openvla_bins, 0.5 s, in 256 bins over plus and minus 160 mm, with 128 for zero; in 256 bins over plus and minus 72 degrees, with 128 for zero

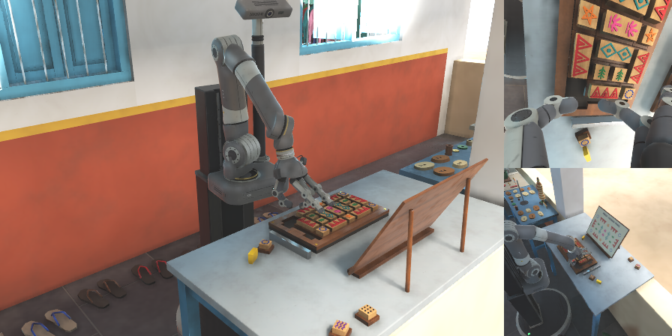R 149 133 1562, 21 96 19, 71 -1 -70, 32, tips 0 -29 158, 30 123 159, 0 27 161, -30 123 158. Base. Camera 1652, -2 -93 -36

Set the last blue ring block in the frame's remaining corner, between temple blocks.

72 155 62 128 108 121 54 128 128 128 128 129 127 128 128 128 128 128 128 128 128 128
